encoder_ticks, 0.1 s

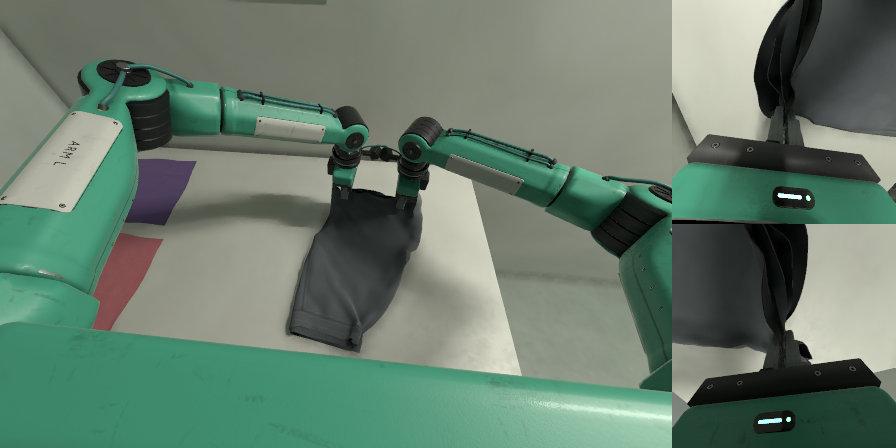R joints 70 30 -83 91 71 -86 -22, 619 -118 913, 4 0 -100, 99 -13 4, 6. L joints 90 15 -111 81 92 -69 -31, 634 32 915, 3 0 -100, -99 12 -2, 4. Torso joints 703. Base. Head 6 54. Camera 130 7 1483, 57 6 -82, 10 -100 0
2850,2385,1105,3084,2855,1065,1799,6,3076,2222,781,2974,3093,1268,1695,4,703,0,0,2048,2113,2667

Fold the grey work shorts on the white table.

2854,2407,1102,3162,2820,1058,1854,4,3102,2247,774,3064,3045,1282,1772,5,702,0,0,2048,2113,2666
